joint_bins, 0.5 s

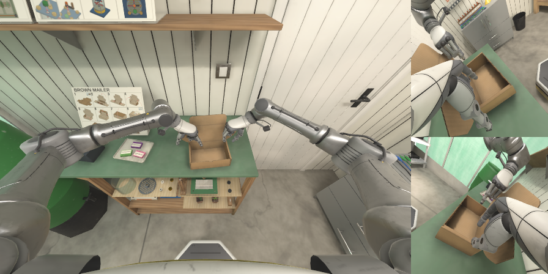R joints 49 47 -49 93 104 -63 -56, 621 -126 129, -2 18 -98, -9 98 18, 18, tips 15 27 134, 17 75 135, 7 47 80, -11 44 71. L joints 54 46 -61 106 82 -60 -24, 592 82 128, 0 6 -100, -5 100 6, 74, tips 9 10 133, 16 -112 134, 6 -47 81, -11 -44 72. Torso joints 858. Base. Head 0 48. Camera 136 0 695, 67 0 -75, 0 -100 0

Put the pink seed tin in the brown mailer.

123 141 125 146 123 143 150 43 128 128 128 128 128 128 128 128 128 128 128 128 122 141 128 141 120 134 144 154 129 122 129 128 135 129 128 128 128 128 128 128 127 128 128 128 128 128
